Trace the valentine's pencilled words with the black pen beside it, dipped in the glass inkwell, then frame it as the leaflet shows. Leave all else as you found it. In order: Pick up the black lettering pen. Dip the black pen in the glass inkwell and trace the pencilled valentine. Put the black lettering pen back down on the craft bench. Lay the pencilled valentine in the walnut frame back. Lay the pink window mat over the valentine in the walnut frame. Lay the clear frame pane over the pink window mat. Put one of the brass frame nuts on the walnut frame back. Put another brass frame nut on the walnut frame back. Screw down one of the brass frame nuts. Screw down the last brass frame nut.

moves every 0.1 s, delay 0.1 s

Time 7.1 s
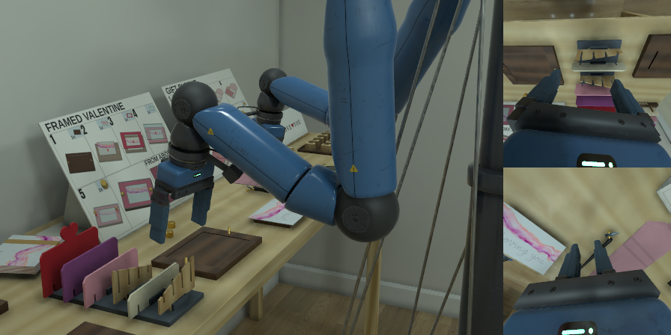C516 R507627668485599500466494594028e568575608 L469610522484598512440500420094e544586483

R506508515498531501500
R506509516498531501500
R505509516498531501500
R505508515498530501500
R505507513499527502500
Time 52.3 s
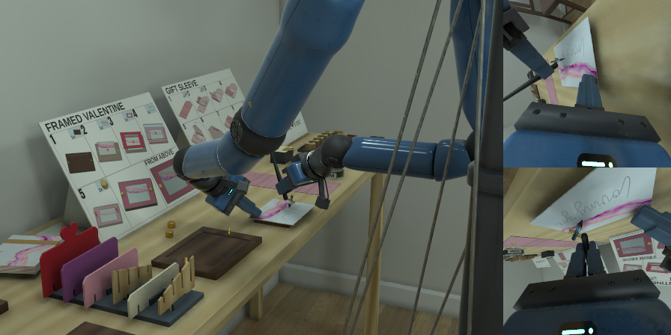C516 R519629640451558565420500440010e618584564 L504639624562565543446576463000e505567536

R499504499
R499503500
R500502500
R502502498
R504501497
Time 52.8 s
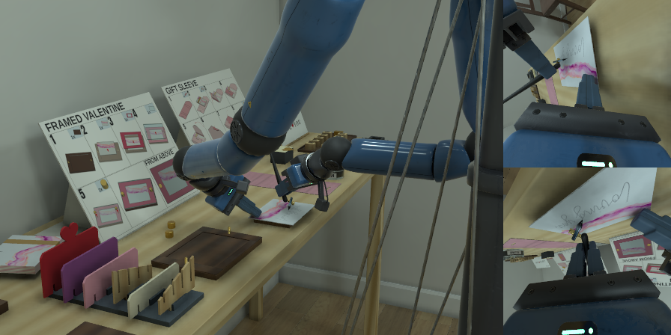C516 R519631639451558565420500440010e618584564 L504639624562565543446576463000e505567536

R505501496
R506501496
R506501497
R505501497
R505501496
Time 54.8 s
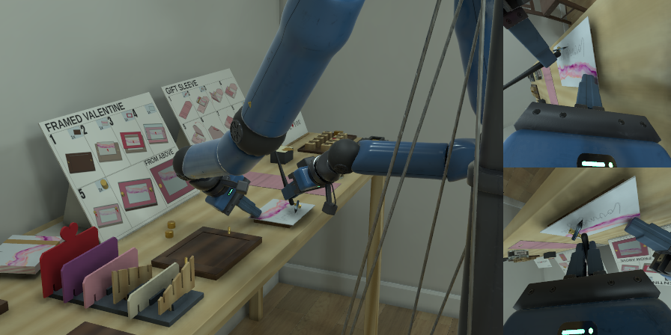C516 R523631634451558565420500440010e623582563 L504639624562565543446576463000e505567536

R499500504
R500500504
R500500504
R500500503
R499500503
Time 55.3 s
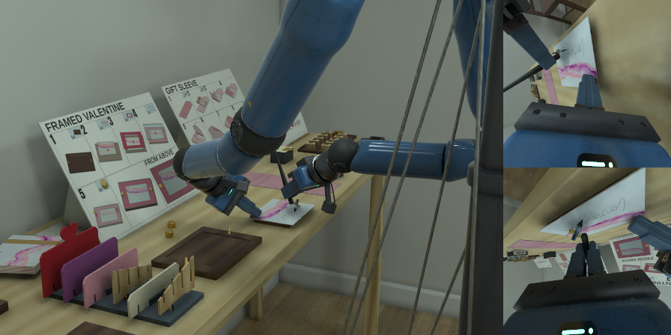C516 R522631636451558565420500440010e622583563 L504639624562565543446576463000e505567536

R499500503
R499500503
R499500504
R499500504
R499500503
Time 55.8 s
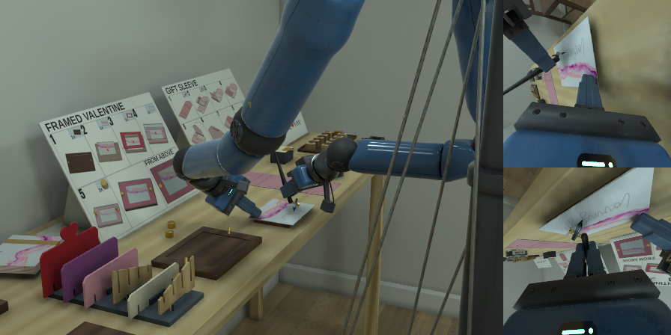C516 R522631638451558565420500440010e620583563 L504639624562565543446576463000e505567536

R499500503
R499500503
R499500503
R500500503
R500498502
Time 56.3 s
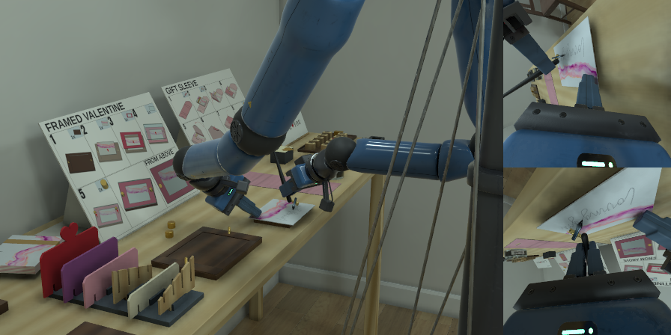C516 R522631639451558565420500440010e619583563 L504639624562565543446576463000e505567536

R499496500
R494496494
R488497489
R485499487
R486501488
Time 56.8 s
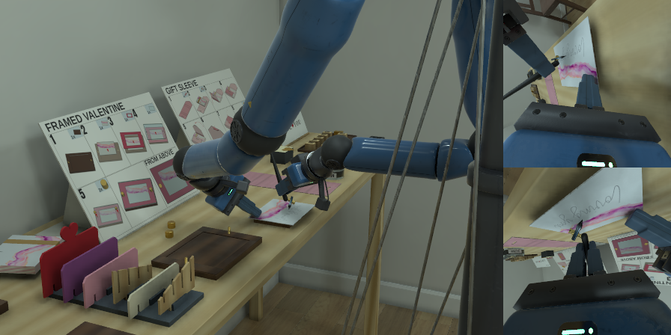C516 R517629636451558565420500440010e618584566 L504639624562565543446576463000e505567536

R491503493
R497504498
R499503500
R500502500
R501501499
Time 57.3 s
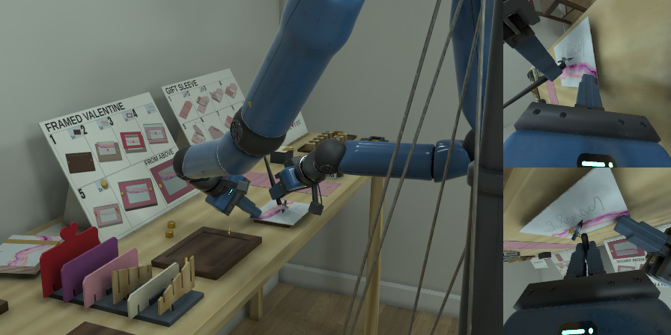C516 R515631634451558565420500440010e617584567 L504639624562565543446576463000e505567536

R502501499
hold
hold
R500499501
R501496502
R505495509
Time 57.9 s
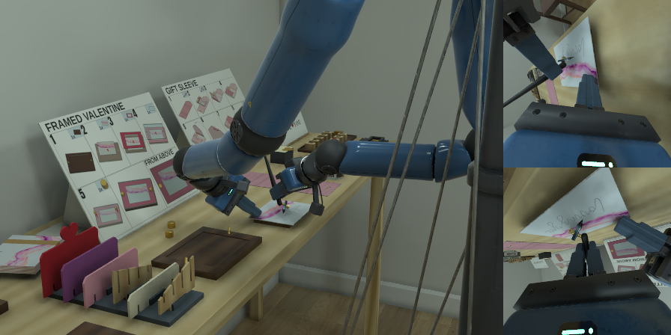C516 R516630634451558565420500440010e618584567 L504639624562565543446576463000e505567536

R511497515
R513499518
R512501517
R507502511
R503503504
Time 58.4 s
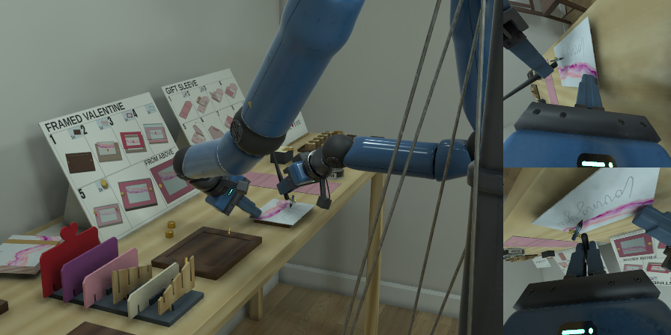C516 R521630641451558565420500440010e618584563 L504639624562565543446576463000e505567536

R500503501
hold
R499500501
R498500502
R498501503
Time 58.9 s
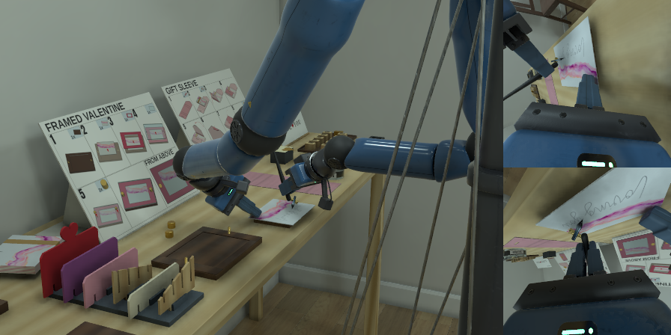C516 R521631642451558565420500440010e617584563 L504639624562565543446576463000e505567536

R499501503
R501501501
R502501499
R504501498
R505501497
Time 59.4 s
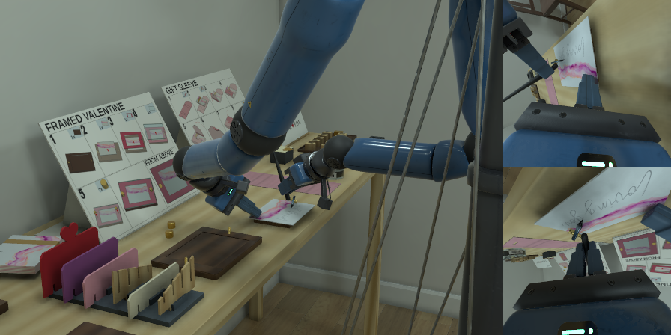C516 R521631643451558565420500440010e617584563 L504639624562565543446576463000e505567536

R505501497
R504501497
R504501498
R503501500
R502500502
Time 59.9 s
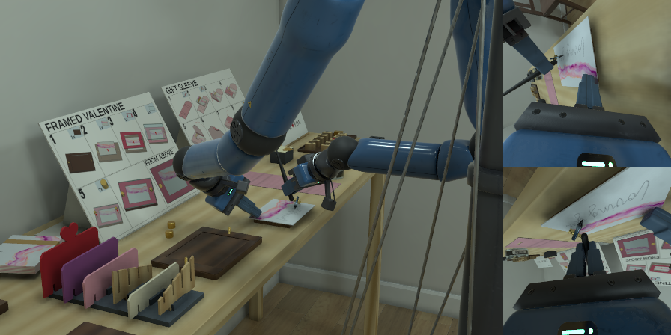C516 R523631641451558565420500440010e619583561 L504639624562565543446576463000e505567536

R500500503
R498500503
R498500503
R498500503
R497500503
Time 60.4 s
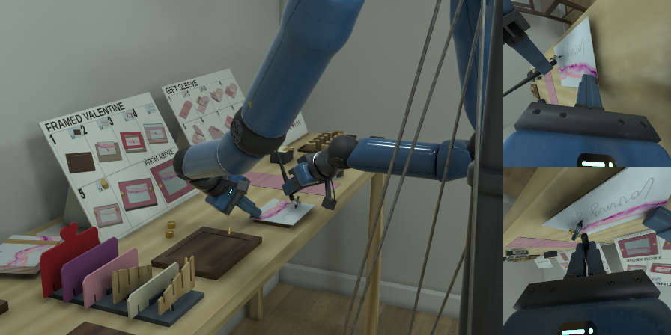C516 R523631642451558565420500440010e618583562 L504639624562565543446576463000e505567536

R497500503
R498500503
R498500503
R498500502
R497500502
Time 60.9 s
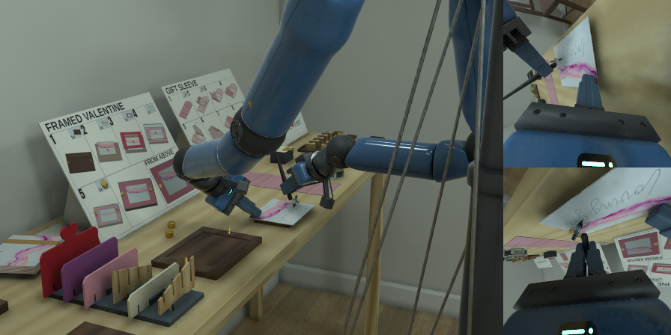C516 R522631644451558565420500440010e616584562 L504639624562565543446576463000e505567536

R498501502
R501501500
R505501497
R507501496
R506501496
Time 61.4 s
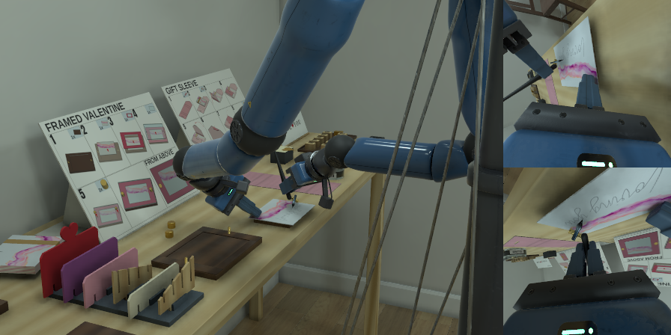C516 R523631644451558565420500440010e617584562 L504639624562565543446576463000e505567536

R505501496
R505501496
R505501496
R505501496
R505501495
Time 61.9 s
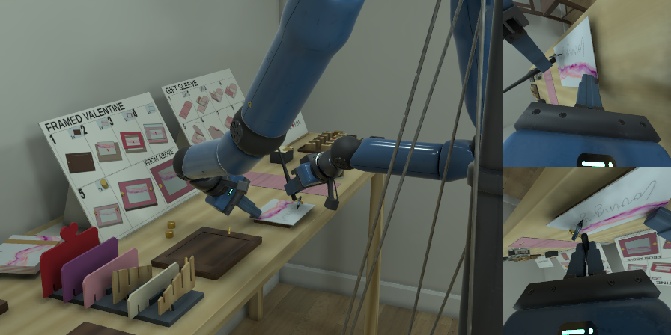C516 R525631642451558565420500440010e620583560 L504639624562565543446576463000e505567536

R504501495
R503501495
R501501495
R500501495
R498501496
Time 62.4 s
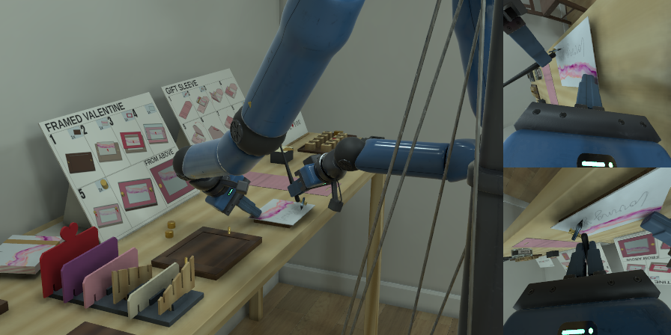C516 R527631639451558565420500440010e622582560 L504639624562565543446576463000e505567536

hold
hold
hold
R499498500
R499494500
R499484502
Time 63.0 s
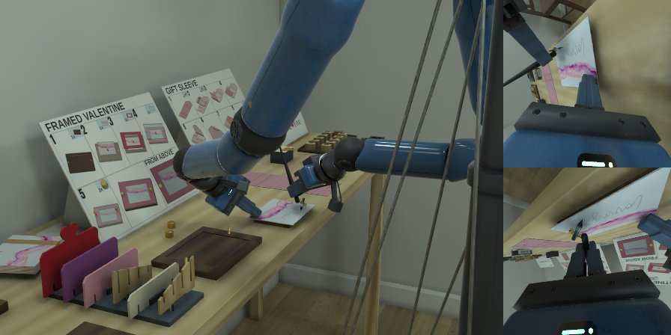C516 R526630638451558565420500440010e623582560 L504639624562565543446576463000e505567536

R500476506499500499500
R502475522496500494500
R503479537493499489500
R505484545491498487500 L500503500
R506489547490496488500
